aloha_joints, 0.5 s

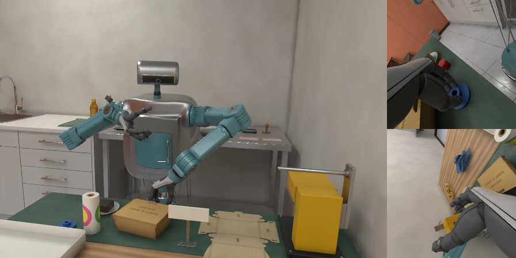R joints 78 18 -57 113 -135 46 -8, 504 132 368, 8 93 35, 64 22 -74, 86, tips 15 -4 124, 21 97 126, 4 97 125. L joints -64 135 47 99 141 -36 -74, 477 183 25, 0 0 -100, 0 100 0, 19, tips 16 -29 124, 21 -62 125, 4 -63 125. Torso joints 234. Base. Camera 1479 579 545, -95 -26 -19, -27 96 3
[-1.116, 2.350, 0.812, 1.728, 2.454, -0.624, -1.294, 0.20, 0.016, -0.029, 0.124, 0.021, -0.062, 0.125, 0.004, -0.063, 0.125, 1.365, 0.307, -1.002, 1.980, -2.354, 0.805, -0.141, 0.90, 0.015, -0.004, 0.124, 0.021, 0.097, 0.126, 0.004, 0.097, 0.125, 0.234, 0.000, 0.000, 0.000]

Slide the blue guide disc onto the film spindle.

[-0.985, 2.245, 0.790, 1.810, 2.529, -0.671, -1.195, 0.03, 0.017, -0.048, 0.118, 0.021, -0.049, 0.121, 0.004, -0.057, 0.123, 1.364, 0.306, -1.003, 1.980, -2.357, 0.805, -0.141, 0.90, 0.015, -0.004, 0.124, 0.021, 0.097, 0.126, 0.004, 0.097, 0.125, 0.234, 0.000, 0.000, 0.000]
